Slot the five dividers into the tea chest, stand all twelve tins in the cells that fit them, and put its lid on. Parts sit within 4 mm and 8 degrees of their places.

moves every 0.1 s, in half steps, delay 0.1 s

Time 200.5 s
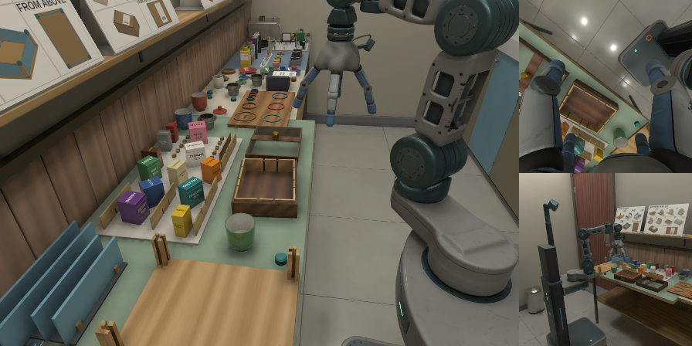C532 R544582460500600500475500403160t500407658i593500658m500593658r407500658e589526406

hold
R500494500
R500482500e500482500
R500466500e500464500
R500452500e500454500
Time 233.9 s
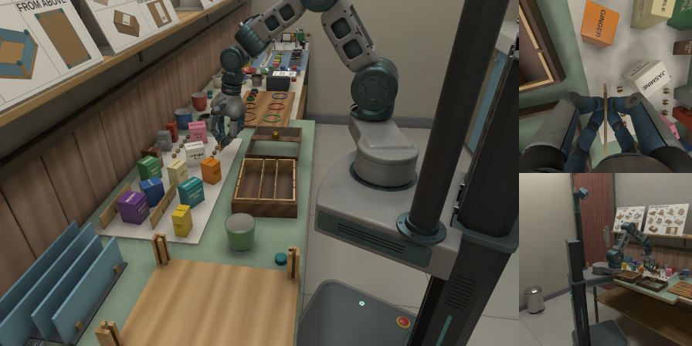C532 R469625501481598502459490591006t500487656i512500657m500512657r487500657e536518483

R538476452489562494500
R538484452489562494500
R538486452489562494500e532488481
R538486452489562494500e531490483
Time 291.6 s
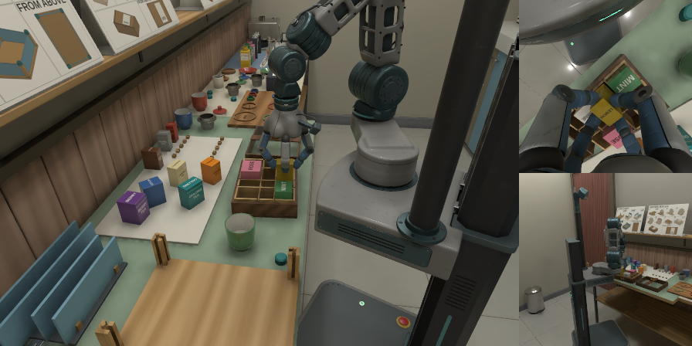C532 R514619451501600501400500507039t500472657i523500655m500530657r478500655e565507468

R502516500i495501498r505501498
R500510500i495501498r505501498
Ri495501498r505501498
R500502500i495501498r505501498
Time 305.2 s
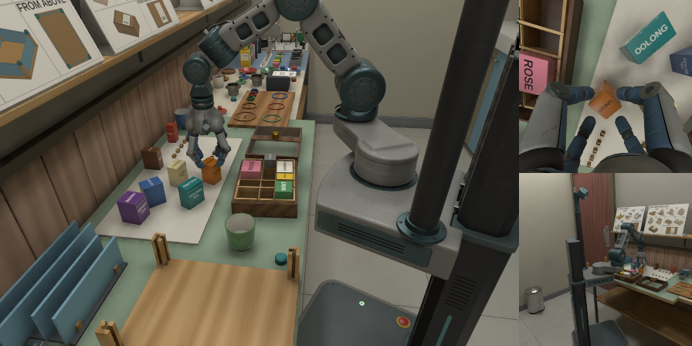C532 R460627473500600500417500555056t500462658i537500658m500537658r463500658e519521471

R500520500t500513500i487500500m500488500r513500500
R498514500t500512500m500488500
Rt500503498i494500498m500495498r505500498
Rt500505496i494500496m500491495r506500496
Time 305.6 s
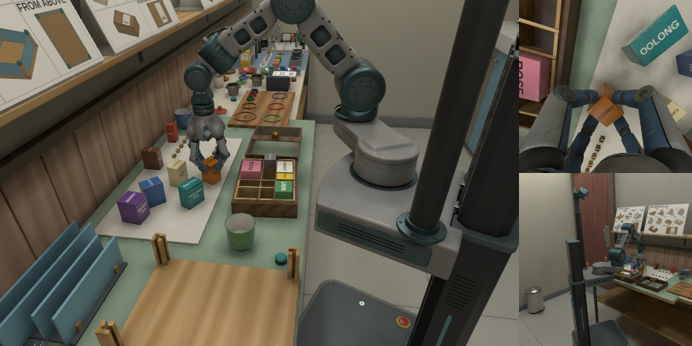C532 R460630473500600500417500555041t500471658i528500658m500531659r472500658e517522471

R500504500t500508495i489500494m500486493r511500494
hold
R500496500i490500496m500487495
R500480500
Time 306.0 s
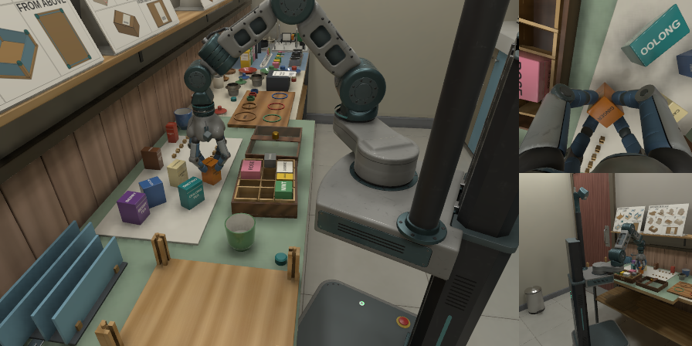C532 R460631473500600500417500555039t500471656i527500656m500530657r473500656e517522471

R502460500
R508440499500498500500e536480500
R516426501500496500500e546478502
R540428503500488500500
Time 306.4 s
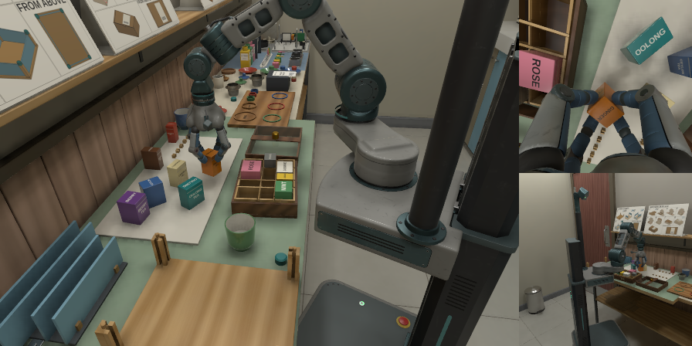C532 R461621473500600500416500554039t500471656i527500656m500530657r473500656e522520471

R568442507500482500500
R588462508500478500500
R594478507500476498500
R598490508500474498500
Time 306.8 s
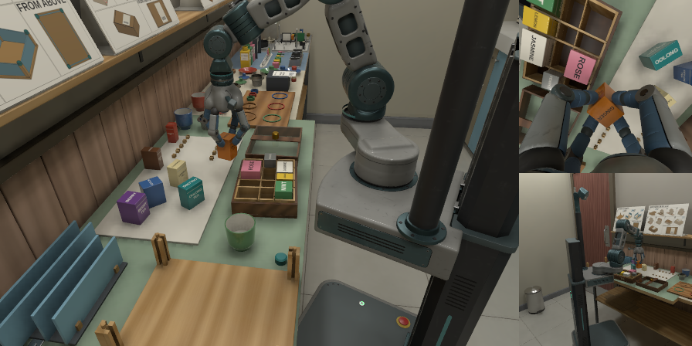C532 R478610474499600500408499540039t500471656i527500656m500530657r473500656e543511472

R598496508500474498500
R598498508498474498500
R598500508498474498500
R592500507500476498500
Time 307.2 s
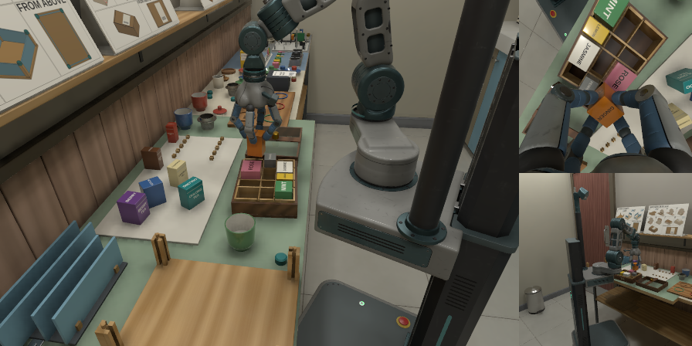C532 R497609476499600500403499524039t500471656i527500656m500530657r473500656e557508472

R584502506500480498500
R566504505500484498500
R548506504498488498500
R526504502498492498500
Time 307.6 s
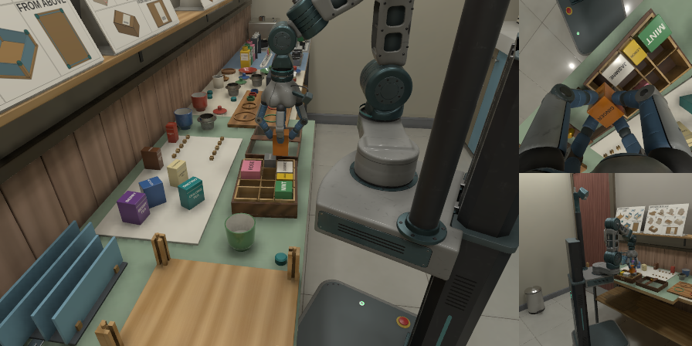C532 R514610477500600500400499509039t500471656i527500656m500530657r473500656e575506471

R508502501
hold
hold
R500506500502502502500
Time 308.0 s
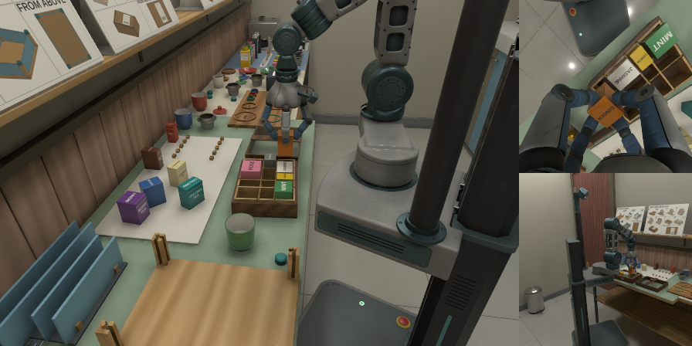C532 R515610477500600500400500507039t500471656i527500656m500530657r473500656e576506471

R502512500
R502514500
R500516502
R500522500
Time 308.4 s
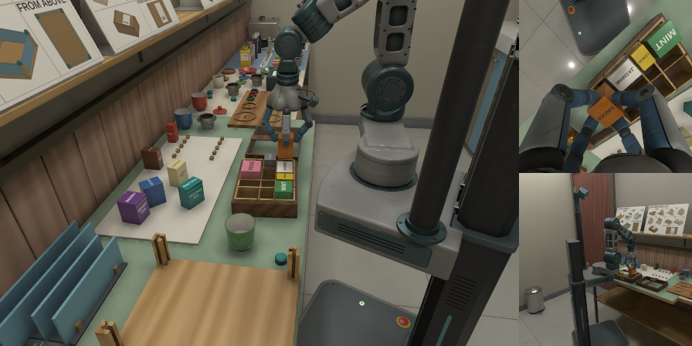C532 R516613477499600501400499508039t500471656i527500656m500530657r473500656e575507471

R500524500500500502500
R500526500
R500528500
R500528500t500507498m500486495r509499497
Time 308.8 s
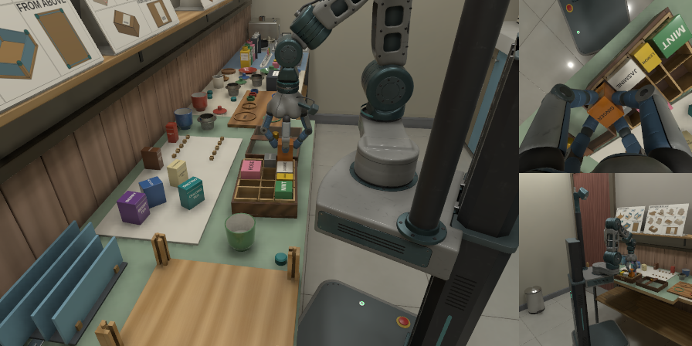C532 R516618477499600500400498508039t500471656i527500656m500530657r473500656e572507471

R500524500e486508498
R500516500
R502510498
R498506500
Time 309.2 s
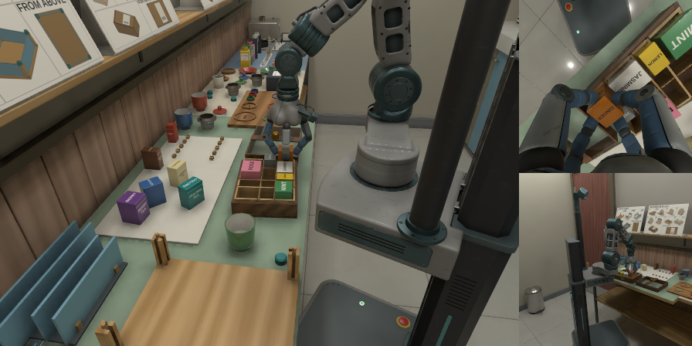C532 R516623477499600501400498508039t500471657i527500656m500530657r473500657e568508471

hold
hold
hold
R500502500t500506498i493499497m500489496r507499497
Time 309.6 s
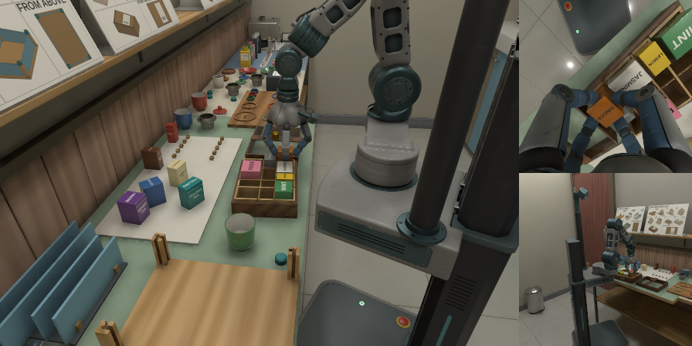C532 R516624477498600501400498508039t500471657i527500656m500530657r473500657e568508471

R500504500t500502499i498500499m500496498r502500499
R500504500t500499500i501500500m500501500r499500500
Rt500497500i503500500m500503500r497500500
Rt500497500i503500500m500503500r497500500
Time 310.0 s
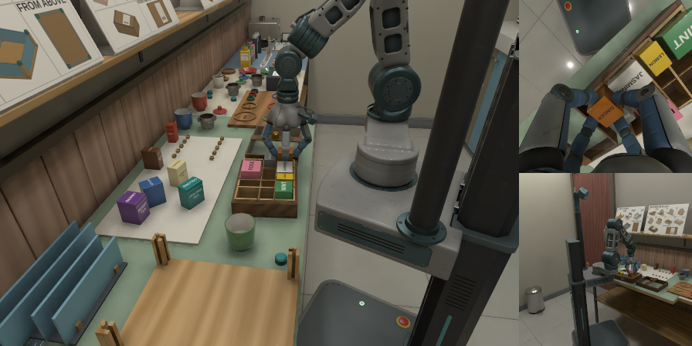C532 R515624477498600501400498508043t500469657i529500657m500532657r471500657e567508471

hold
Ri503500500r497500500
Rt500496500i506500500m500504500r494500500
Ri506500501r494500501
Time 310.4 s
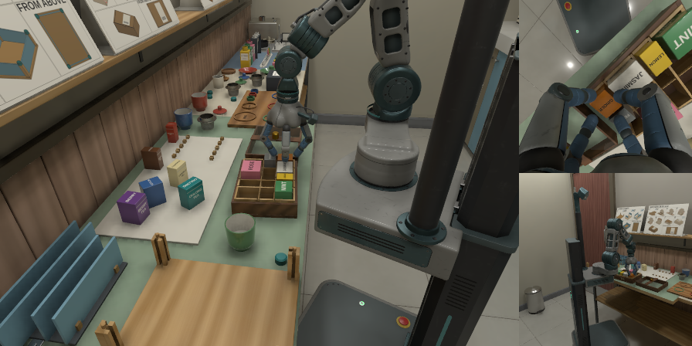C532 R516624477498600501400498508048t500466657i532500657m500534657r467500657e567508471

Rt500496501
hold
hold
Ri501500500
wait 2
R481488493500498500500t500495500i506500500m500506500r494500500
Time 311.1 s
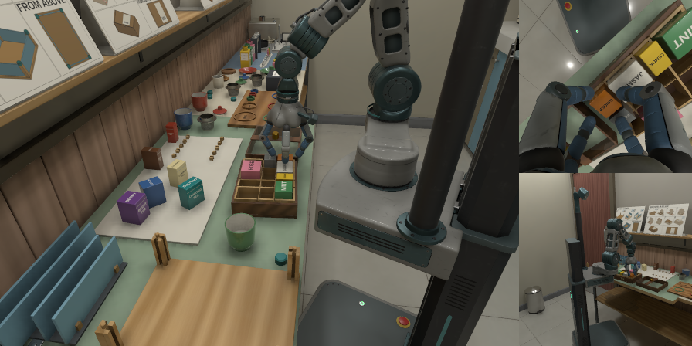C532 R516624477498600501400498508055t500462658i537500657m500537657r463500658e567508471

R460476485502494500500
R435480479502490502500
R417488472500486502500
R406496468500484502500
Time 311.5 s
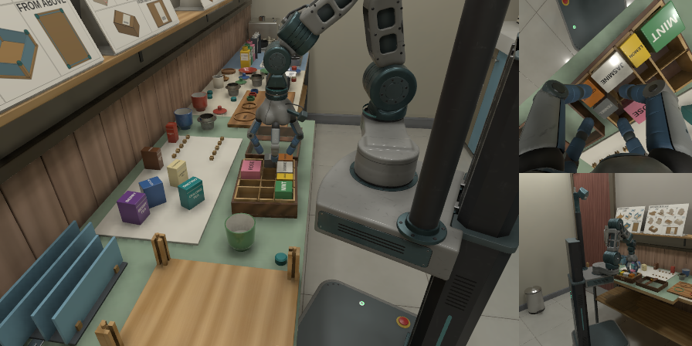C532 R505621474497600501400497502066t500458658i542500657m500542657r458500658e563508471

R404500468501484504500
R404502468501484504500
R404502468501484504500
R402502468501484504500
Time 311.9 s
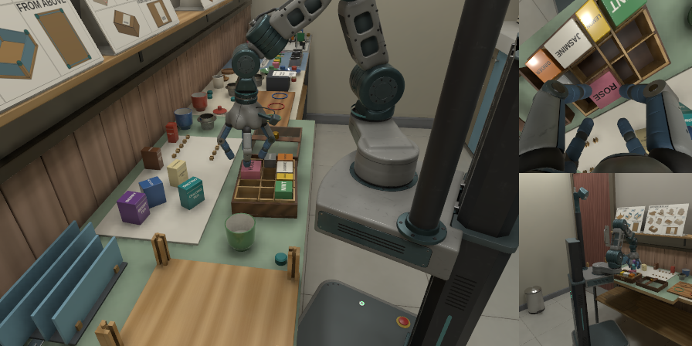C532 R484621467496600501401496490066t500457658i543500657m500543657r457500658e547511470

R402502468501484504500
R404502468503484505500
R404502468503484505500
R404502466501486504500
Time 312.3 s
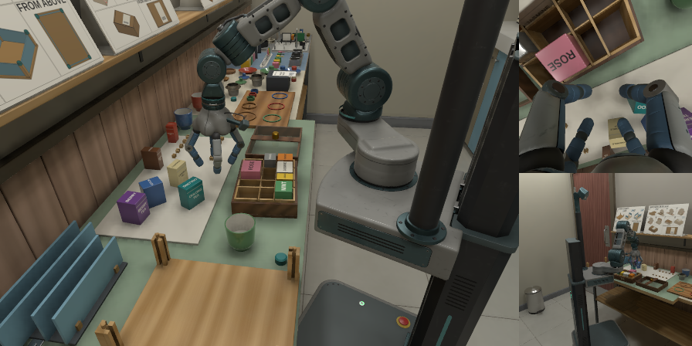C532 R463621460494600502403494478066t500457658i543500657m500543657r457500658e530516466

R404504468501486504500
R404504468501484506500
R404502468503484507500e435536475
R406500468503484505500e437542475
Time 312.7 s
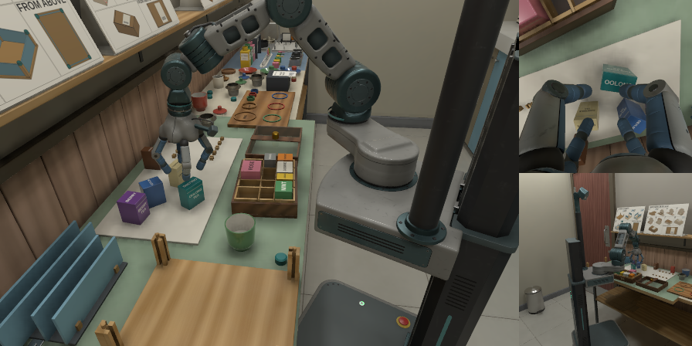C532 R440622452491600502406492466066t500457658i543500657m500543657r457500658e510525460

R412502469501486504500e433538475
R427502476501488504500e447530479
R444502483501492504500
R471500491501496504500
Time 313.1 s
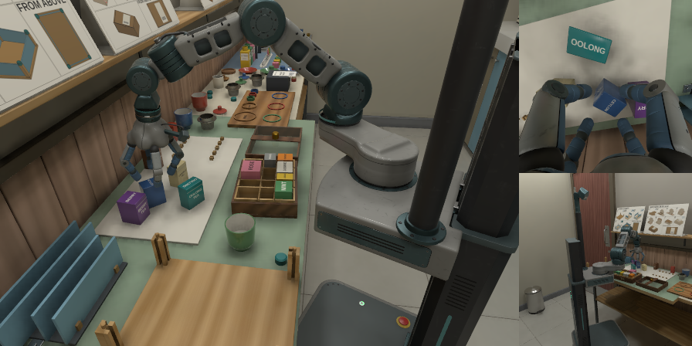C532 R424622447489599502410491457066t500457658i543500657m500543657r457500658e498532456

hold
hold
R500498500500500500500
R500500500
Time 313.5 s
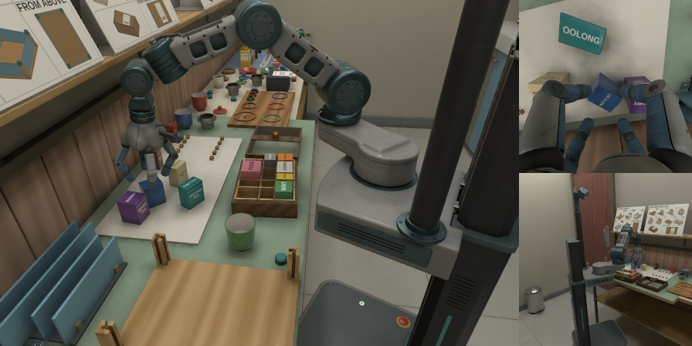C532 R422622446488599502410490457066t500457658i543500657m500543657r457500658e497532455

hold
hold
R500510502499498496500
R500520500497498491500
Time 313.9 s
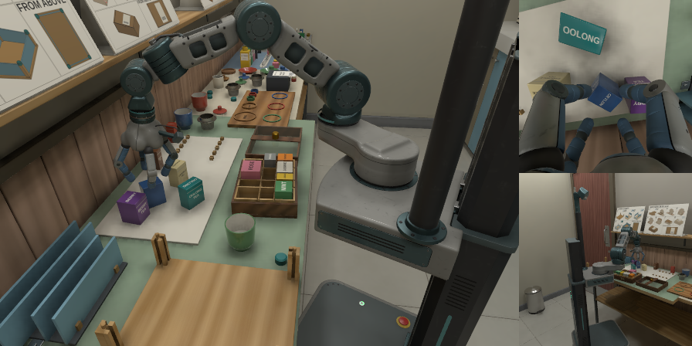C532 R422623447489599502411491456066t500457658i543500657m500543657r457500658e496533455

R498526500498498488500
R498522502498500488500
R498520500498500489500
R498518500499500492500t500507500i494500500m500495500r506500500
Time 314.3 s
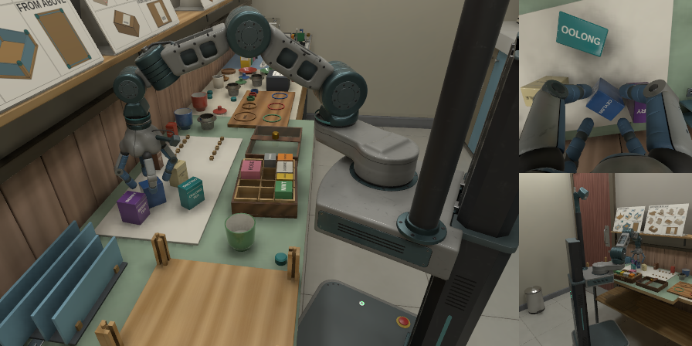C532 R422628446498600500410498456066t500457658i543500657m500543657r457500658e491537455

R500516500t500513500i488500500m500489500r512500500
R500514500t500513500i488500500m500489500r512500500
R500508502t500503500i488500500m500489500r513500500
Rt500503498i499500499m500497499r502500499
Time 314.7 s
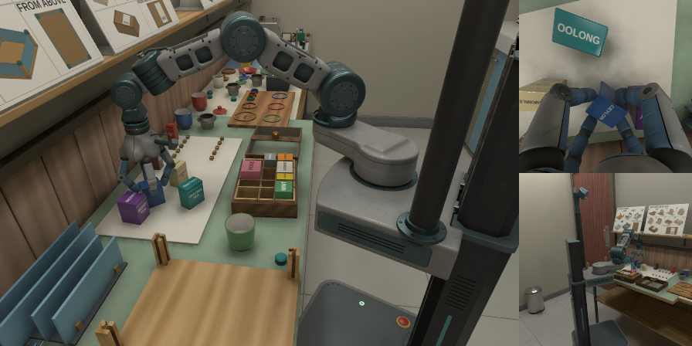C532 R422630446500600500410500456051t500466659i531500658m500537658r470500658e489539455

R500504500t500507497i496500498m500492497r504500497
Rt500511496i492500496m500488495r507500496
R502500500t500511497i490500496m500485495r509500496
R502486500500500502500m500485495
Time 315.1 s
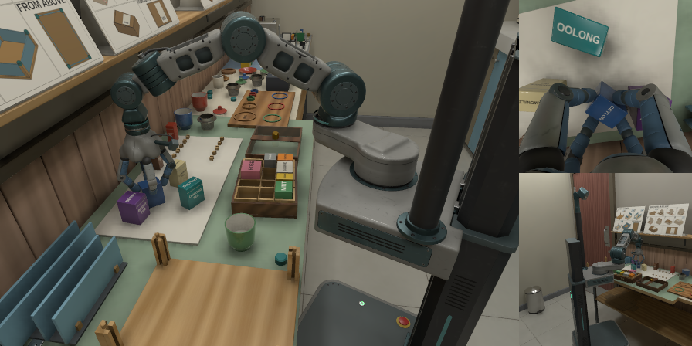C532 R422631446500600500410500456050t500467657i528500656m500536657r473500656e489539455

R504470501501500506500t500510497i493500497
R508452499502500514500
R514442502503502517500
R532434515500508502500
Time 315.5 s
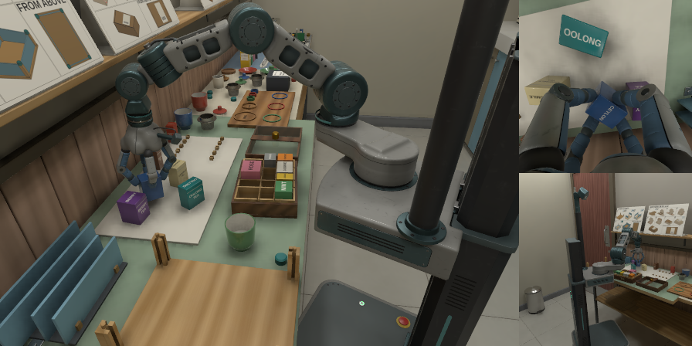C532 R423623446492600501411494456050t500467658i528500656m500536657r473500656e494535455

R550434527498514488500
R567450537496520485500
R580468542498522489500
R590482545499522494500
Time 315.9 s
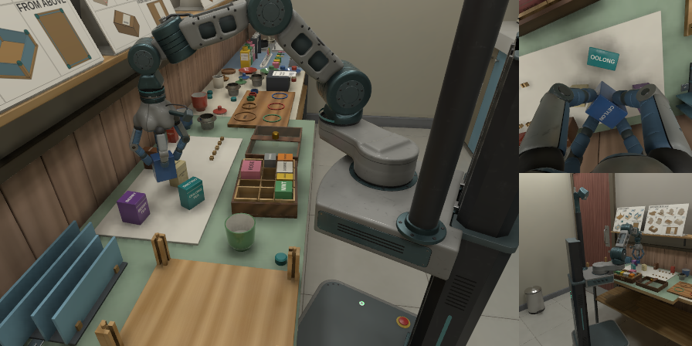C532 R435612453498600501406498466050t500467658i528500656m500536657r473500656e504526459

R592490544499524496500
R592494544498524498500
R592494544498524498500e580478529
R592494544500522498500
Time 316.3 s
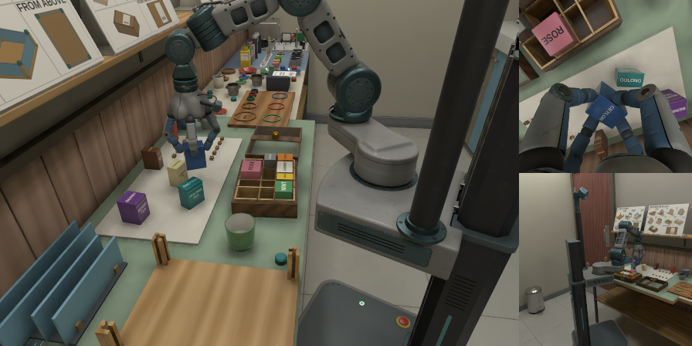C532 R455609462499600500401499483050t500467658i528500656m500536657r473500656e520518466

R592494544500522498500
R590494543500524498500
R588496543498524498500
R587498541498522498500
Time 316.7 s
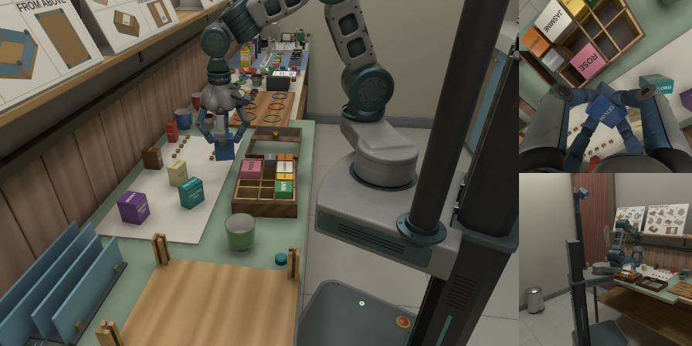C532 R474608471499600501400499501050t500467658i528500656m500536657r473500656e538513470

R579502537500520498500
R560508528500516498500
R541512521500510498500
R521508510
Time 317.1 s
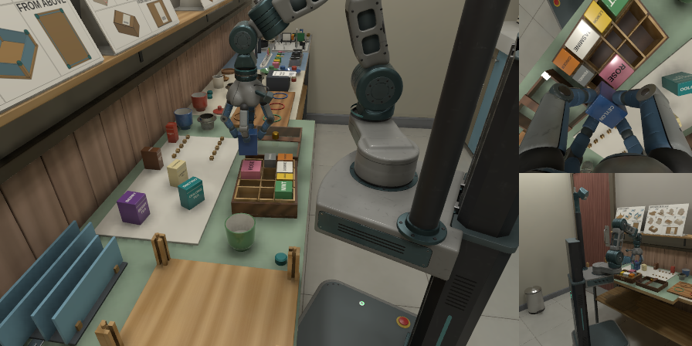C532 R490609478500600500401500514050t500467658i528500656m500536657r473500656e552510473

R508502503
R500500500500500500500
Ri493501497m500484494r506501497
R500500500500502500500
R502504498500506500500
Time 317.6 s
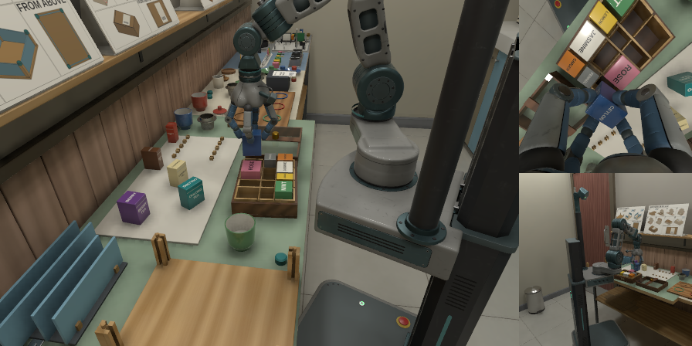C532 R491610479500600500401500515050t500467658i528500656m500536657r473500656e554509473

R502508498502512502500
R502512500
R502516500
R500522500
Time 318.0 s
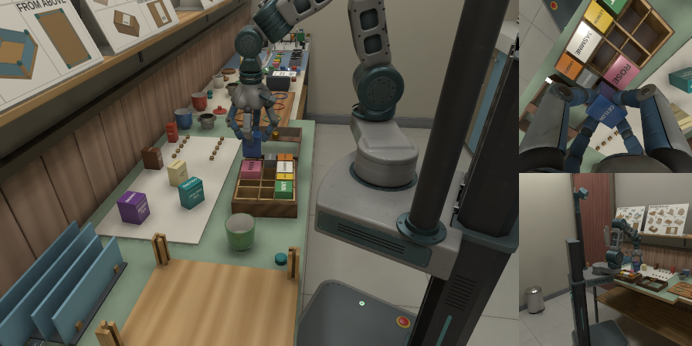C532 R492612479499600501402499521049t500467658i528500656m500536657r473500655e553509473

R500526500
R500528500
R500528500
R500528500
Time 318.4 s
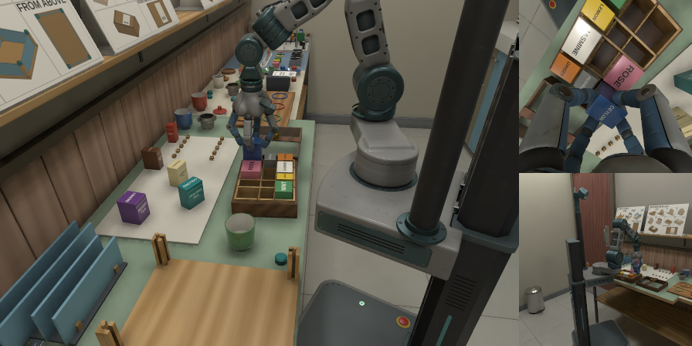C532 R492618479499600501402499521049t500467658i528500656m500536657r473500655e550511473

R500524500i493501497r506501498
R500518500
R500510500
hold
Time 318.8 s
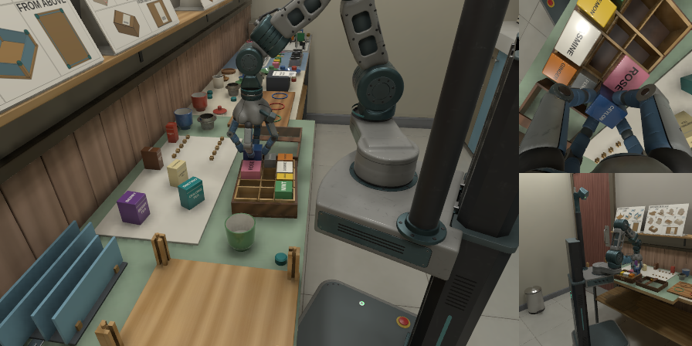C532 R492623479499600501402499521050t500467658i528500656m500536657r473500655e547512473

R500502498
hold
R500500500
Rt500508497i495501498m500488496r504501498
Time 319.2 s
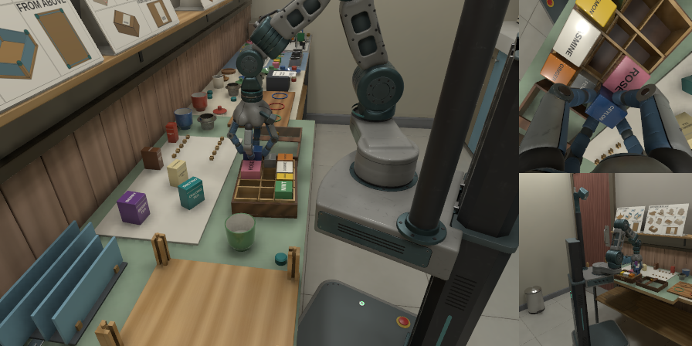C532 R492623479499600501402499521050t500467658i528500656m500536657r473500656e547512473

R500502500t500503499i498500499m500496499r501500499
R500504500t500499500i501500500m500501500r499500500
R500504500t500497500i503500500m500503500r497500500
Rt500495500i505500500m500505500r495500500
Rt500491500i511500501m500509500r489500501
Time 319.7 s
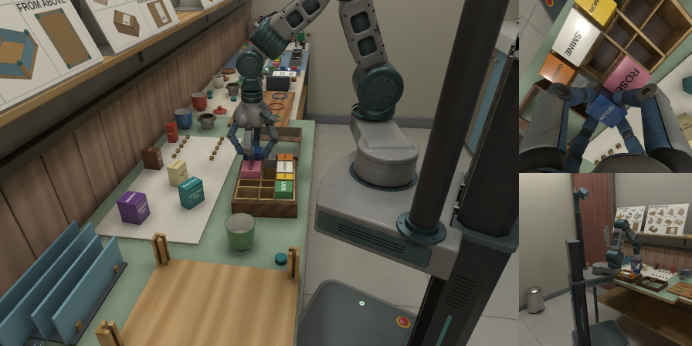C532 R492624479499600501402499521055t500465658i530500656m500539657r471500656e547512473

Rt500493500i510500501m500505500r489500502
Rt500496500i508500501m500501500
R498498498m500498500r495500501
R484488489
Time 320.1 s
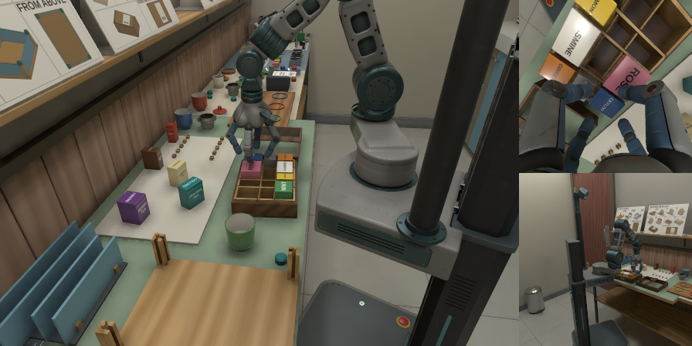C532 R492624479499600501402499521067t500457658i540500657m500544658r460500657e547512473

R463478476502502502500i502500500r498500500
R439480462501502504500
R423488449501502506500
R412494445501502506500
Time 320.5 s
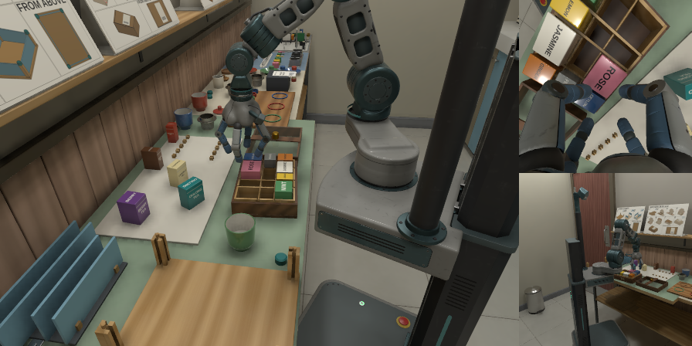C532 R480620471496600502403496522066t500457658i542500657m500543657r458500657e540512470

R410498443501502506500
R410500443501500508500e441526476
R410502443501500508500e442526472
R414502441499502508500e436524471
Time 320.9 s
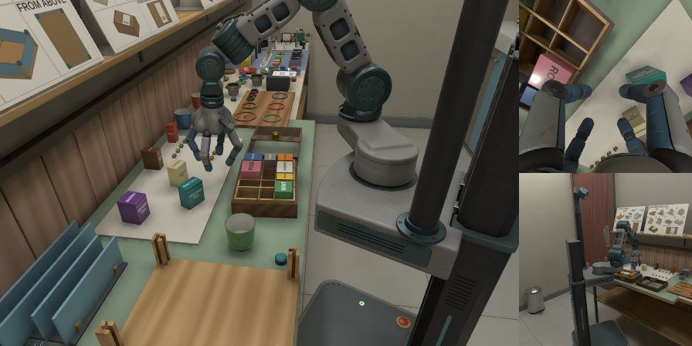C532 R463620461493600503403492523066t500457658i543500657m500543657r458500657e530516466

R409502440499502508500e436524469
R410500443501502508500e435524465
R412502443501502508500e435528463
R410502441501500508500e436532461
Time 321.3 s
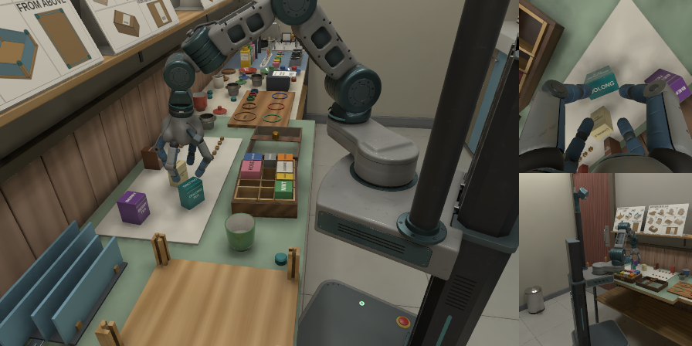C532 R443620448488599503404488524066t500457658i543500657m500543657r458500657e515521460

R412502443501500508500e436532459
R414502445501502508500e440534460
R418502446501502508500e446536461
R431500454
